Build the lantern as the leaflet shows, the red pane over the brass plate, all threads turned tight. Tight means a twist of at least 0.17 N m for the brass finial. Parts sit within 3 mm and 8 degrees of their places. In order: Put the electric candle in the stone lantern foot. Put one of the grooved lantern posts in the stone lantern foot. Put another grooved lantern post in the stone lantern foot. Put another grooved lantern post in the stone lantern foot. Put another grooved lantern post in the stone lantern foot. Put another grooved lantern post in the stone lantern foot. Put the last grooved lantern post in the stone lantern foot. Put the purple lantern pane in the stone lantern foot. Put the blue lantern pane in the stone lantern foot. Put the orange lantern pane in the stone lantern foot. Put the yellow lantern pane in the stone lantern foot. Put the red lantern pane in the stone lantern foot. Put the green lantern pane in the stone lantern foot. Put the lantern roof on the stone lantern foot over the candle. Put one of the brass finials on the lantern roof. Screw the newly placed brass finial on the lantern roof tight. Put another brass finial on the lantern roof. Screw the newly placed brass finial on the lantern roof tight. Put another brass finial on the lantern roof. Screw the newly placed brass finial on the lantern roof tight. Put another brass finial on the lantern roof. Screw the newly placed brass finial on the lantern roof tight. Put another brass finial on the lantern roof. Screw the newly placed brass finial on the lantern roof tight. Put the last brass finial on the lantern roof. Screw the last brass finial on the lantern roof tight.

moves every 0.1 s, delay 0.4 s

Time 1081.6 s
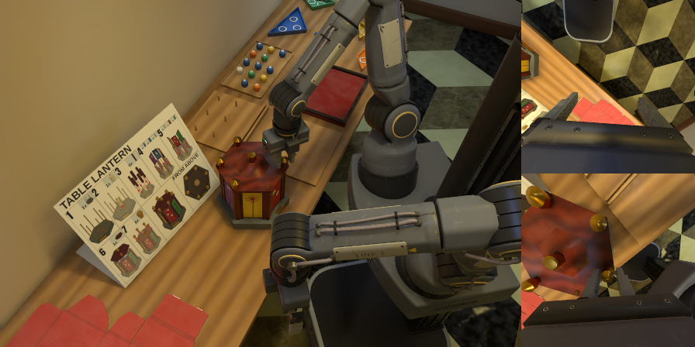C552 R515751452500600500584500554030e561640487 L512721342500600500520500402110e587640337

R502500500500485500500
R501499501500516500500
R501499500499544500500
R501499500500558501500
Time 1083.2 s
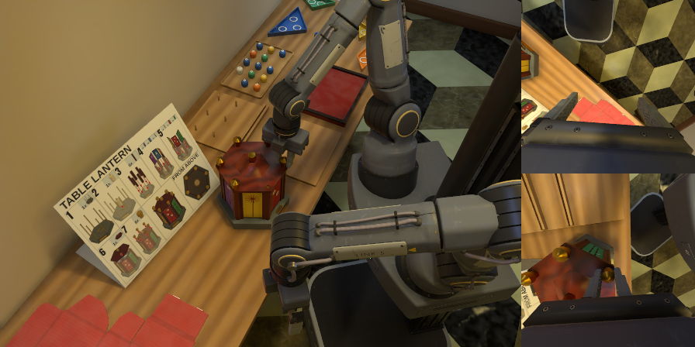C552 R515751452500600500583500444022e562638484 L512722342500600500520500402110e587640337

R501499500500560500500
R501499500500561500500
R501499500500560500500
R501499500500560500500
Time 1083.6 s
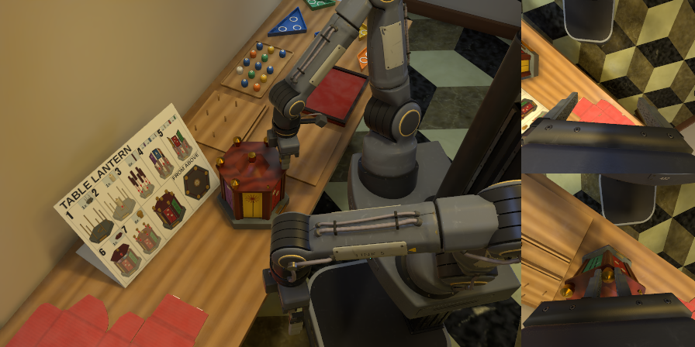C552 R515751452500600500519500402022e562638482 L512721342500600500520500402110e587640337

R501499500500559500500
R501499500500560500500
R501499500500556500500
R501499500500536500500
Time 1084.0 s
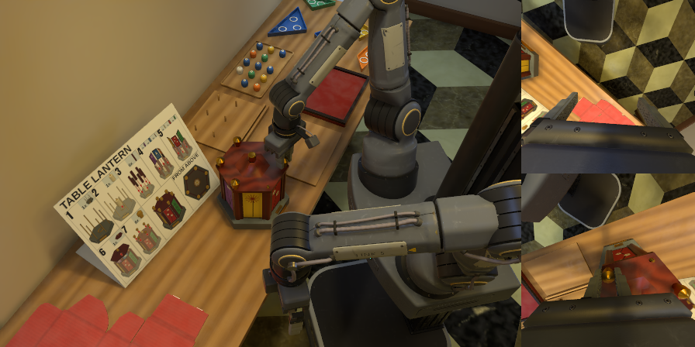C552 R515751452500600500427500432022e563637480 L512721342500600500520500402110e587640337

R501499500500513500500
hold
hold
R501499500500494500510
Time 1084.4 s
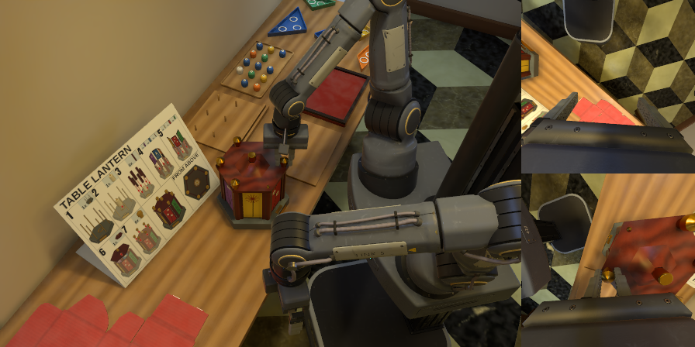C552 R515751452500600500401500511022e563637478 L512721342500600500520500402110e587640337

R501499500500485500507
R501499500500467500500
R501499500500450500500
R501500501500442500500
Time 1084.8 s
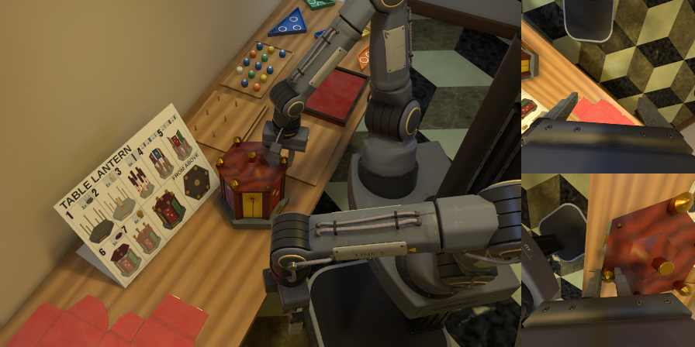C552 R515751452500600500403500522022e564637477 L512721342500600500520500402110e587640337

R501500501500440500500
R501500500500440500500
R501499500500440500500
R501499500500440500500
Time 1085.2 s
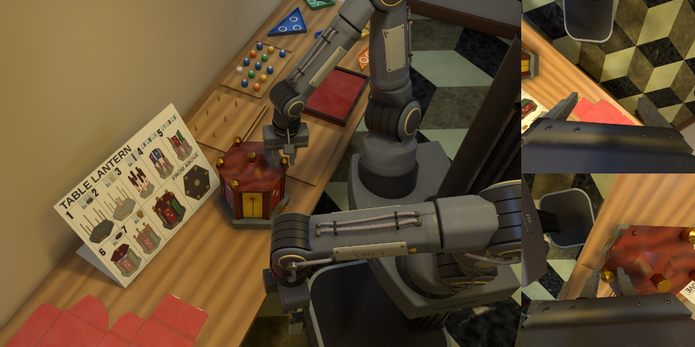C552 R515751452500600500403500477032e563637479 L512721341500600500520500402110e587640337

R501499500500440500500
R501500500500440500500
R501500501500439501500
R501499501500440501500
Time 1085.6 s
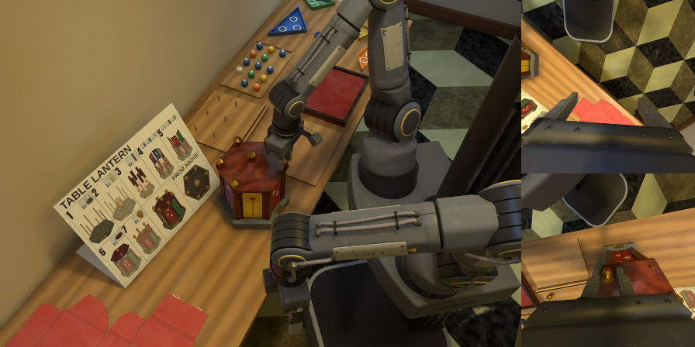C552 R515751452500600500456500410029e562638481 L512721342500600500520500402110e587640337

R501499500500440500500
R501500500500440500500
R501500500500440500500
R501499501500440500500
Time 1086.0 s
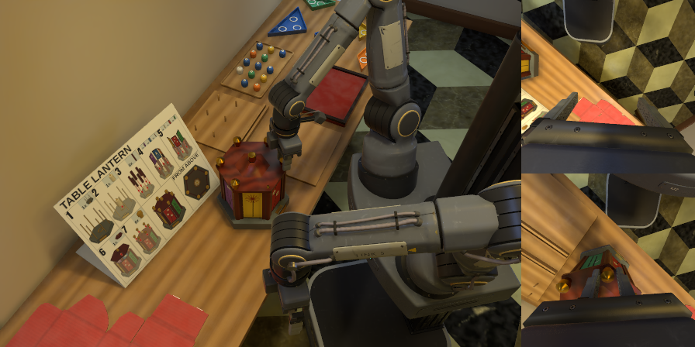C552 R515752452500600500543500410029e562638483 L512722342500600500520500402110e587640337

R501499501500439500500
R501500500500440501500
R501500500500440501500
R501499500500440500500
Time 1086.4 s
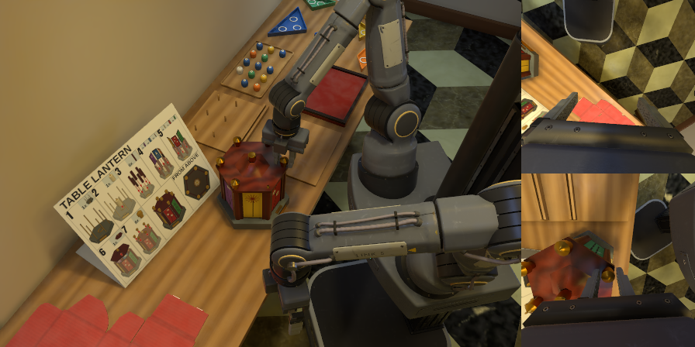C552 R515751452500600500597500476029e561639485 L512721342500600500520500402110e587640337

R501499500500441500500
R501500500500448500500
R501500500500456500470
R501499500500469500500
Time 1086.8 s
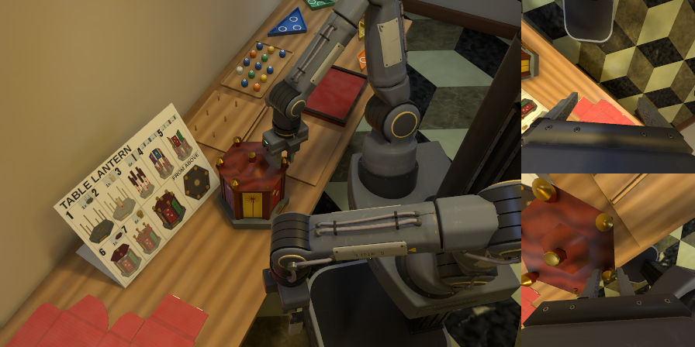C552 R515751452500600500586500551029e561640487 L512721342500600500520500402110e587640337

R501499501500485501500
R501499501500516501500
R501499500500544500500
R501499500500558500500e502498493
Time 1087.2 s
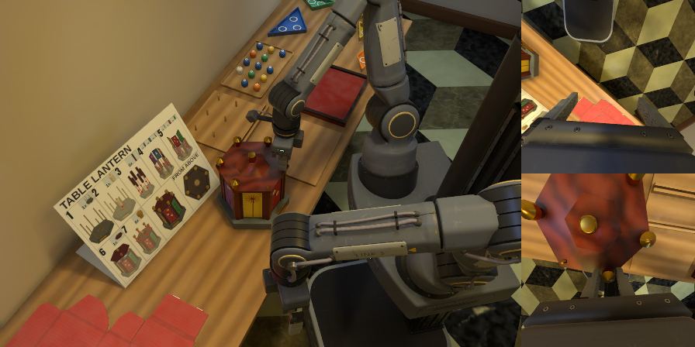C552 R515751452500600500514500599029e560640488 L512721342500600500520500402110e587640337

R501499500500560500500
R501499500500561500500
R501499500500560500500
R501499500500560500500
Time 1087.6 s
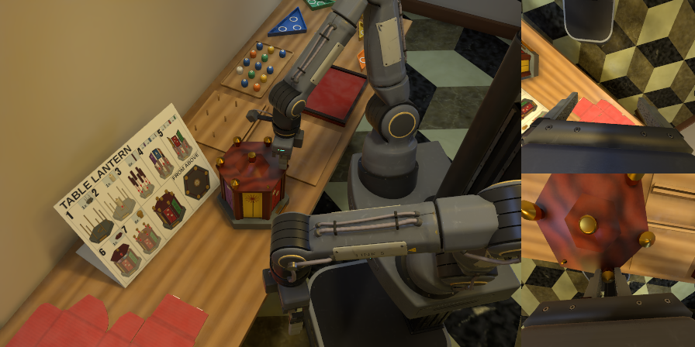C552 R515751452500600500531500595023e560640488 L512721342500600500520500402110e587640337

R501499500500560500500
R501499500500559500500
R501499500500559500500
R501499500500561500500
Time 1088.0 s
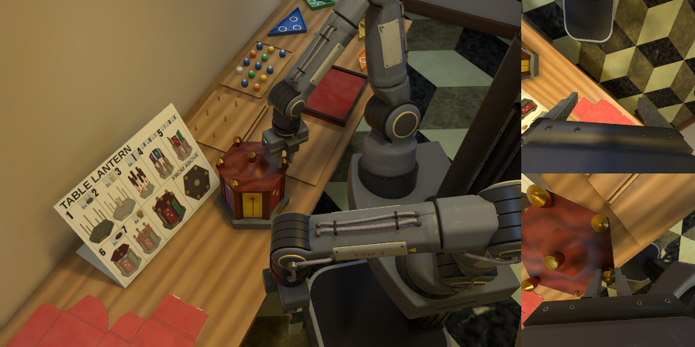C552 R515751452500600500593500535023e561639486 L512721342500600500520500402110e587640337

R501499500500561500500
R501499500500560500500
R501499500500559500500
R501499500500560500500
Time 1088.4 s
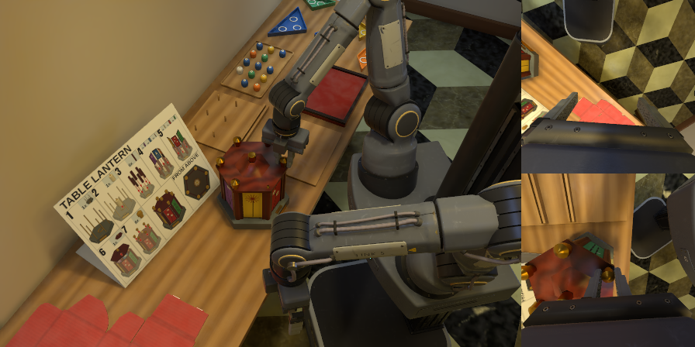C552 R515751452500600500587500451023e562639484 L512721342500600500520500402110e587640337

R501499500500560500500
R501499500500560500500
R501499500500559500500
R501499500500560500500
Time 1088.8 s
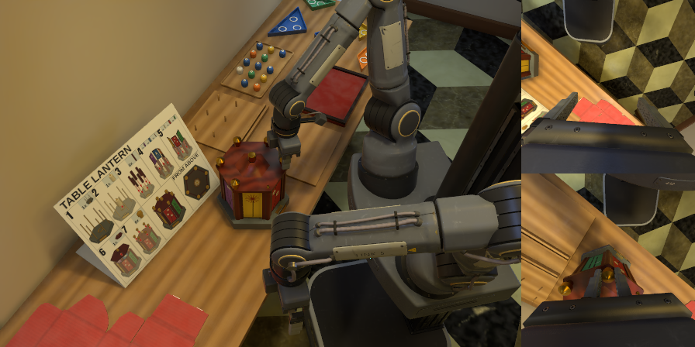C552 R515752452500600500515500401023e562638483 L512721342500600500520500402110e587640337

R501499500500560500500
R501499500500560500500e502498489
R501499500500557500500
R501499500500535500500
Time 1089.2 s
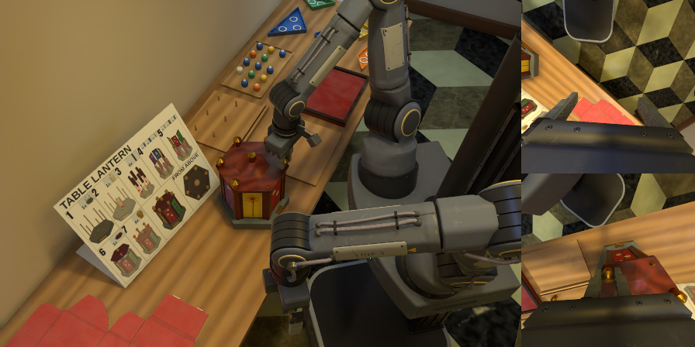C552 R515752452500600500441500419023e563638481 L512721342500600500520500402110e587640337

R501499500500513500500
R501499500500502500500
hold
R501499500500499500510
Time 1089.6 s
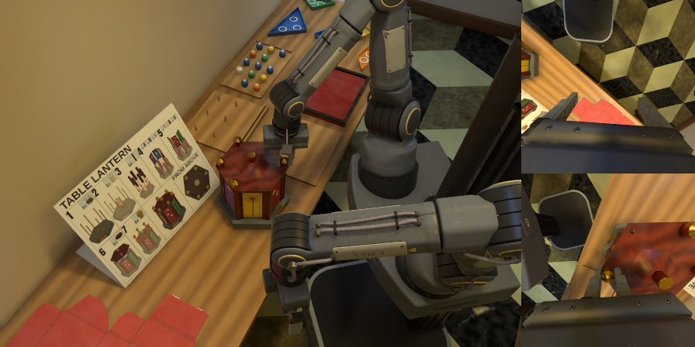C552 R515752452500600500400500503023e564637477 L512721342500600500520500402110e587640337

R501499500500494500507
R501499500500486500500
R501499500500468500500
R501500500500452500500
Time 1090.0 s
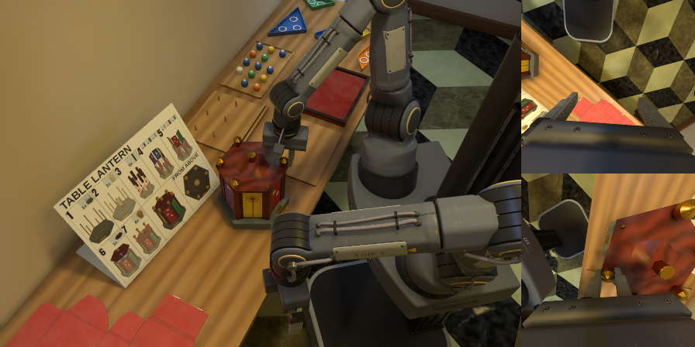C552 R515752452500600500401500515023e564637477 L512721342500600500520500402110e587640337

R501500500500444500500
R501500501500443500500
R501499501500444500500
R502499500500442500500
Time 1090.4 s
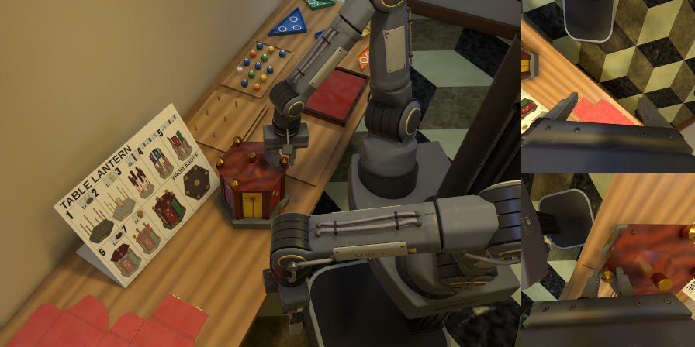C552 R515751452500600500402500481030e564637478 L512721341500600500520500402110e587640337

R501499500500443500500
R501500500500444500500
R501500500500443500500
R501499501500442500500
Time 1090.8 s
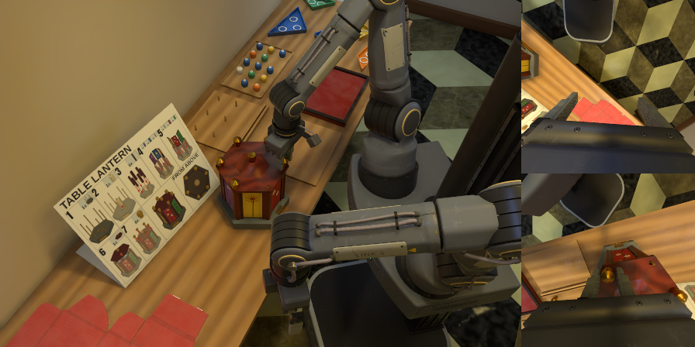C552 R515752452500600500450500414030e563637480 L512721342500600500520500402110e587640337

R501499501500443500500
R501499500500443501500
R501500500500443501500
R501500500500442500500
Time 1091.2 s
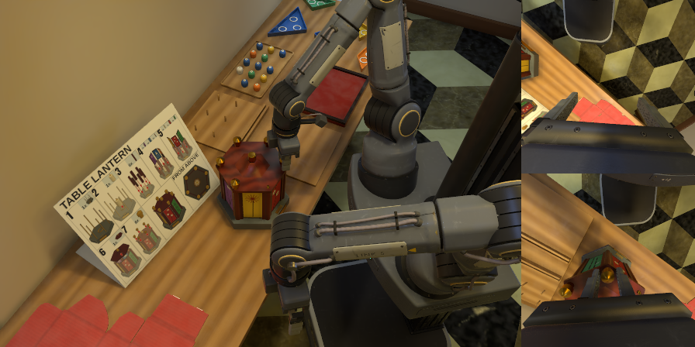C552 R515752452500600500531500405030e562638482 L512721342500600500520500402110e587640337

R501500500500443500500
R501499500500443500500
R501499501500443500500
R501499501500442501500
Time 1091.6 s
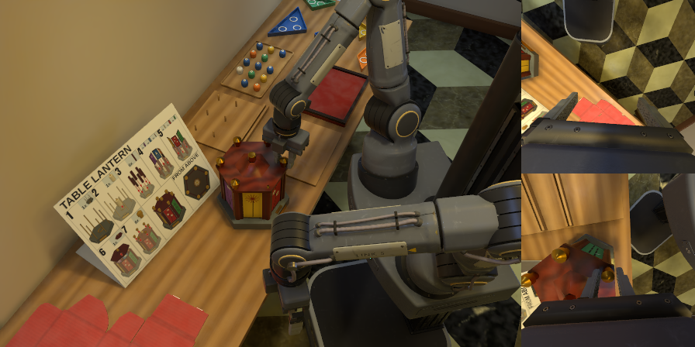C552 R515752452500600500587500451030e562639484 L512721342500600500520500402110e587640337

R501500500500443501500
R501500500500443500500
R501499500500442500500
R501499500500444500500
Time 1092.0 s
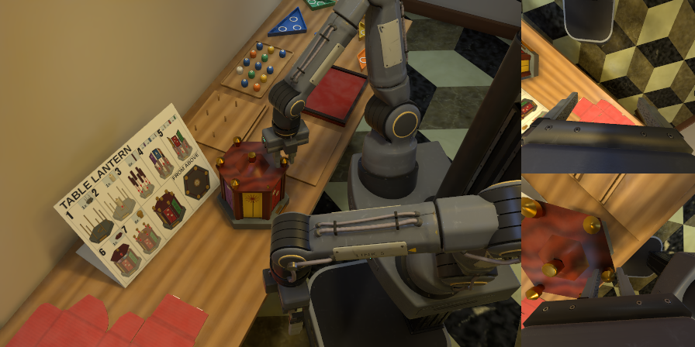C552 R515752452500600500594500533030e561639486 L512721342500600500520500402110e587640337

R501500500500448500500
R501500500500456500470
R501499500500470501500
R501499501500486501500
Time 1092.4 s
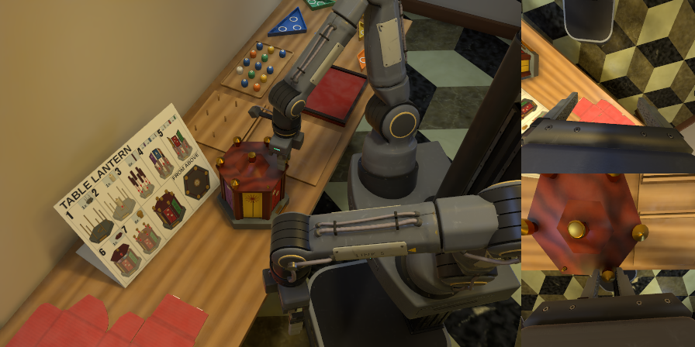C552 R515751452500600500528500596030e560640488 L512721342500600500520500402110e587640337

R501499501500515500500
R501500500500542500500
R500500500500555500500
R500500500500557500500
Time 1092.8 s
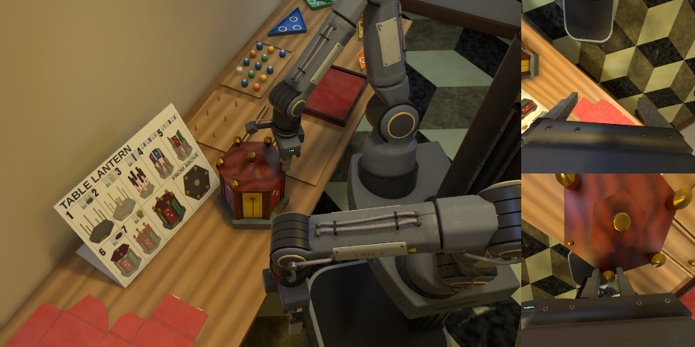C552 R515752452500600500475500597030e560640489 L512721342500600500520500402110e587640337

R500500500500558500500
R500500500500558500500
R500500500500558500500
R501500500500558500500
